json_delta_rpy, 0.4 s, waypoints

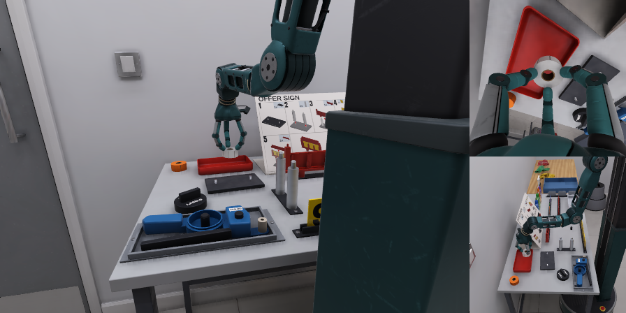R 506 52 94, -1 0 -100, -99 16 1, 41, tips 0 -29 152, 28 16 153, -22 13 152. Base. Camera -245 265 273, 92 -29 -27, -31 -95 -3

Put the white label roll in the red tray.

{"arm": {"position": {"x": 7.9, "y": -5.8, "z": -17.9}, "rotation": {"roll": 0.1, "pitch": -0.3, "yaw": -0.1}, "grip": 0.17, "thumb": {"thumb_x": 0.0, "thumb_y": 17.0, "thumb_z": -6.8}, "index": {"index_x": -22.6, "index_y": -13.3, "index_z": -10.6}, "middle": {"middle_x": 20.0, "middle_y": -11.3, "middle_z": -10.9}}}
